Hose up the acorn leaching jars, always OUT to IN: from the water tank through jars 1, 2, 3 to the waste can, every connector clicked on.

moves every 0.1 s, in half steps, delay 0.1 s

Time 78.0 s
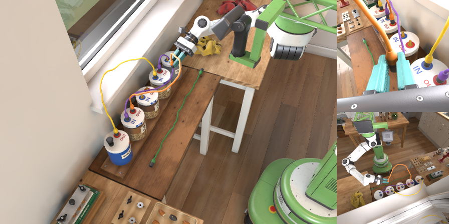C552 R490743514434543438431500573018e610717565

R451492471490540512500
R459494478496534507500
R466498481500530503500
R470500480499528502500e397318525
R469498481499528502500
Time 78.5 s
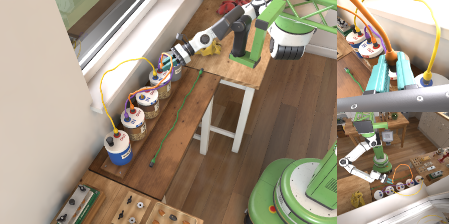C552 R479742507415533460458501591018e601705568

R465500489500534500500
R459500489502538501500
R453504484502544501500e385464459
R449508480502548501500e396522461
R449516477501552498500e403568459
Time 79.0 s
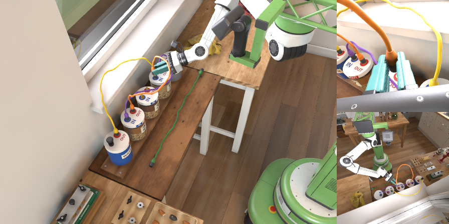C552 R468742503406533489489501599018e570676563

R448522474501552498500e400582451
R449528470501552498500
R450534466500548500500
R460540463500540500500
R476546464500526500500
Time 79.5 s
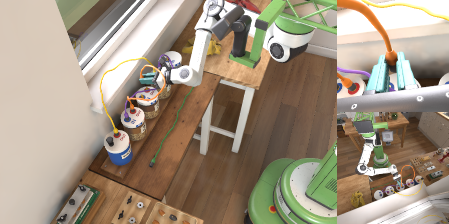C552 R455749496411533531533500594018e544693548

R490542468500514500500
R504534477
R507524485
R505512494
hold
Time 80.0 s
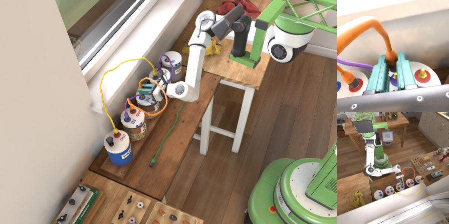C552 R453758490414533539541500591018e535705538

hold
R501498498
hold
hold
hold
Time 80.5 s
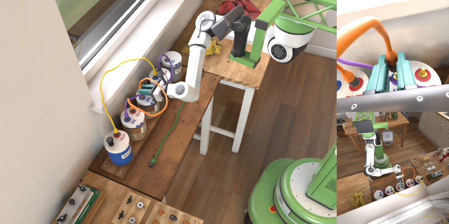C552 R454758489414533539541500591018e535705538

hold
hold
hold
hold
hold
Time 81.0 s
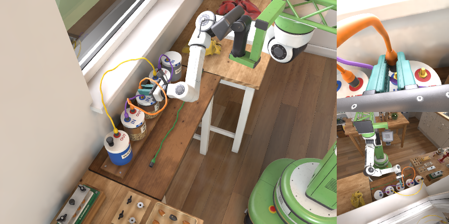C552 R454758489414533539541500591018e535705538

hold
hold
R500500500
R500506500500500503500
R500514500499500504500
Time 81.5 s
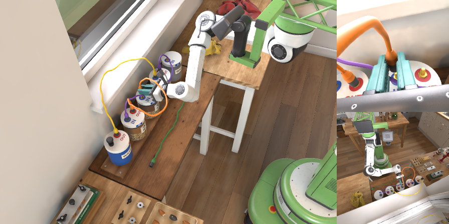C552 R453758489414533539541500591018e535705538

R500518500
R502516501
R502516501
R500518500
R500518500
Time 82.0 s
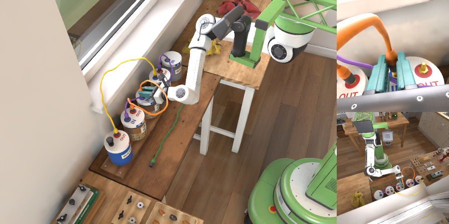C552 R454763490413532539541501591018e535708537

R500518500e497504495
R500520500
R500524500
R500524500e504518498
R500528500e508528499
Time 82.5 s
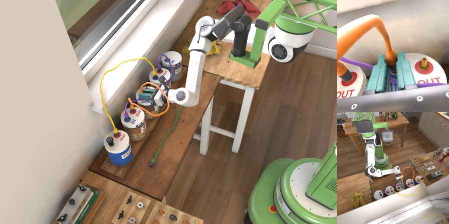C552 R453766490413530539541502591018e534710536

R500530500e513534500
R500534500e513530500
hold
hold
hold
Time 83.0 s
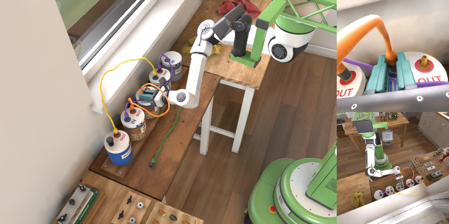C552 R453767490413528540542502591018e537715536

R500512500
R500498500
R500496500
hold
hold
R500496500502500501511
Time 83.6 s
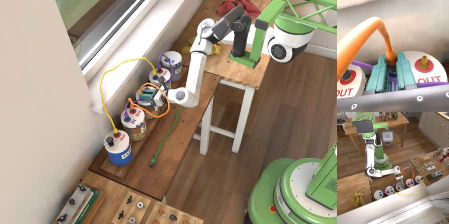C552 R453767490414532539541501591018e537714537

hold
hold
hold
hold
hold
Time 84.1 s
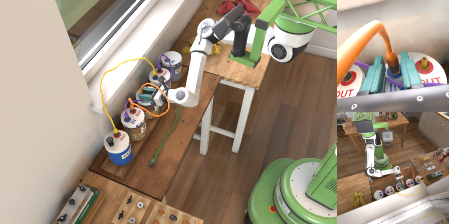C552 R453766490413531539541501591029e537714537

R512496495
R533490489
R561488478497502495500
R581494467490506484500
R589502460482512474500
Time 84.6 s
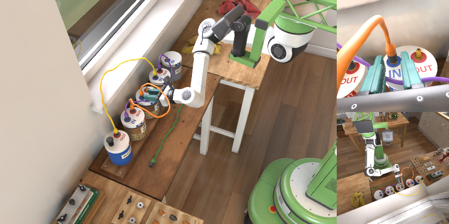C552 R462765486415534539542501591029e538715538

R585514457477516465500e503534487
R576522454474520462500
R570528449472524463500
R565530448470524464500
R562534445469524466500e498546462
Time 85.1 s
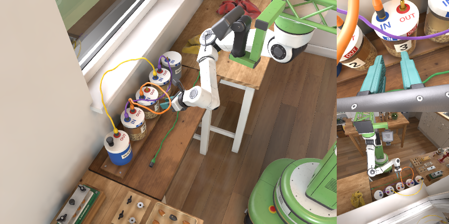C552 R483769474437567540558506581029e540726534

R557534446469528468500e487522466
R550532448470532474500e482510469
R542528451471536478500e482506472
R535526453472540481500e482500474
R531524455472542484500e486498480
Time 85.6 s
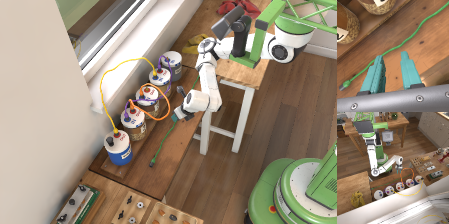C552 R496778460467589531580510559029e537733525

R529524454471542488500e489496485
R524526450469542490500e491496489
R521526444467540493500e492494494
R515526439466538494500e502510494
R511526435463536497500e521538491
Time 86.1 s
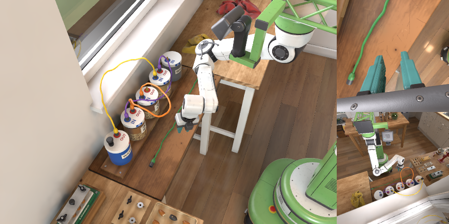C552 R503785446484598514597513522029e534732521

R501528428462536499500e530558483
R490528423461536503500e532562475
R469526416469536505500e515552455
R442522417483540504500e487532426
R419516428495544503500e468510412
